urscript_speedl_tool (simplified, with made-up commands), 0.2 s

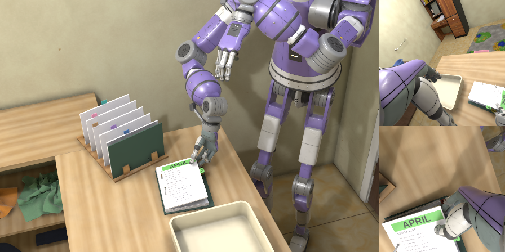R -30 1329 1464, -57 56 -61, 41 83 38, 12, tips 15 33 124, 24 60 125, 7 60 125, -10 40 66. L 85 903 1424, 0 100 0, 49 0 87, 96, tips 15 12 123, 21 -106 124, 4 -106 125, -13 -107 122. Base. Camera 1378, -2 62 78, 100 4 0

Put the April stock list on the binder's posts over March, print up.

right: speedl(in_tool([-0.001, 0.048, -0.070, -0.08, 0.04, -0.10]), a=5)
right: rq_move(224)
right: set_thumb([0.000, 0.000, 0.000])
right: set_index([0.001, 0.005, 0.006])
right: set_middle([-0.006, -0.003, 0.001])
right: set_ring([0.000, 0.000, 0.000])
left: speedl(in_tool([0.000, 0.000, 0.000, 0.00, 0.00, 0.00]), a=5)
left: rq_move(0)
left: set_thumb([0.000, 0.000, 0.000])
left: set_index([0.000, 0.000, 0.000])
left: set_middle([0.000, 0.000, 0.000])
left: set_ring([0.000, 0.000, 0.000])
set_base([0.000, 0.000, 0.00])
